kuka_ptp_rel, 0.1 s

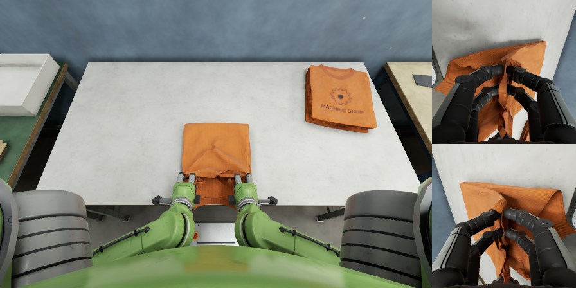R joints -68 -57 27 125 112 95 42, 294 -89 78, 68 0 -73, -73 0 -68, 1, tips 19 -9 146, 18 7 144, -18 8 145, -18 -8 145. L joints -66 -56 25 126 113 93 41, 296 96 77, 68 0 -73, 73 0 68, 0, tips 18 9 145, 18 -7 145, -18 -8 145, -18 8 145. Torso joints 741. Base. Head 0 63. Camera 93 0 767, 45 0 -89, 0 -100 0

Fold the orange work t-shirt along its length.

R: PTP_REL {A1 -1.84, A2 0.27, A3 -1.06, A4 -1.59, A5 -0.77, A6 -0.98, A7 3.49}
R: GRIP(0.0)
L: PTP_REL {A1 -2.05, A2 0.25, A3 -0.77, A4 -1.82, A5 -0.93, A6 -0.82, A7 3.59}
SET_torso({t1 7.1})
